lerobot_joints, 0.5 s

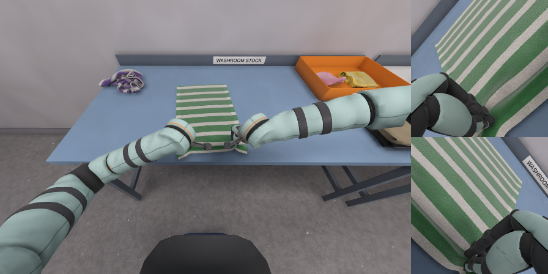R joints 103 58 -102 121 67 -73 117, 503 -116 826, -4 0 -100, 99 10 -4, 0, tips 11 30 105, 18 40 105, 4 41 105. L joints 58 31 -47 119 76 -137 125, 484 65 828, -5 -1 -100, -99 -10 5, 0, tips 11 -39 103, 17 -36 103, 3 -43 106. Torso joints 172. Base. Head 0 40. Camera 192 -1 1278, 60 0 -80, 0 -100 0
{"right_j1.pos": 102.6, "right_j2.pos": 58.0, "right_j3.pos": -101.8, "right_j4.pos": 121.3, "right_j5.pos": 67.2, "right_j6.pos": -72.9, "right_j7.pos": 117.3, "right_grip.pos": 0, "right_thumb_x.pos": 11.3, "right_thumb_y.pos": 30.4, "right_thumb_z.pos": 105.0, "right_index_x.pos": 18.5, "right_index_y.pos": 40.4, "right_index_z.pos": 105.0, "right_middle_x.pos": 3.5, "right_middle_y.pos": 40.7, "right_middle_z.pos": 104.6, "left_j1.pos": 57.5, "left_j2.pos": 30.9, "left_j3.pos": -46.6, "left_j4.pos": 118.7, "left_j5.pos": 75.7, "left_j6.pos": -137.3, "left_j7.pos": 124.9, "left_grip.pos": 0, "left_thumb_x.pos": 11.1, "left_thumb_y.pos": -38.6, "left_thumb_z.pos": 103.3, "left_index_x.pos": 17.4, "left_index_y.pos": -36.2, "left_index_z.pos": 103.4, "left_middle_x.pos": 3.2, "left_middle_y.pos": -43.4, "left_middle_z.pos": 106.3, "t1.pos": 171.6, "forward.pos": 0.0, "left.pos": 0.0, "turn_left.pos": 0.0, "pan.pos": 0.0, "tilt.pos": 40.2}

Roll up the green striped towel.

{"right_j1.pos": 107.5, "right_j2.pos": 55.5, "right_j3.pos": -100.9, "right_j4.pos": 107.6, "right_j5.pos": 94.9, "right_j6.pos": -69.2, "right_j7.pos": 94.5, "right_grip.pos": 0, "right_thumb_x.pos": 18.2, "right_thumb_y.pos": 70.5, "right_thumb_z.pos": 80.5, "right_index_x.pos": 13.7, "right_index_y.pos": 14.9, "right_index_z.pos": 88.8, "right_middle_x.pos": 4.6, "right_middle_y.pos": 27.8, "right_middle_z.pos": 96.6, "left_j1.pos": 64.7, "left_j2.pos": 31.2, "left_j3.pos": -42.1, "left_j4.pos": 106.9, "left_j5.pos": 96.2, "left_j6.pos": -139.3, "left_j7.pos": 123.2, "left_grip.pos": 0, "left_thumb_x.pos": 18.7, "left_thumb_y.pos": -72.4, "left_thumb_z.pos": 80.3, "left_index_x.pos": 14.5, "left_index_y.pos": -15.2, "left_index_z.pos": 89.4, "left_middle_x.pos": 4.9, "left_middle_y.pos": -27.5, "left_middle_z.pos": 97.1, "t1.pos": 171.8, "forward.pos": 0.0, "left.pos": 0.0, "turn_left.pos": 0.0, "pan.pos": -0.1, "tilt.pos": 40.2}
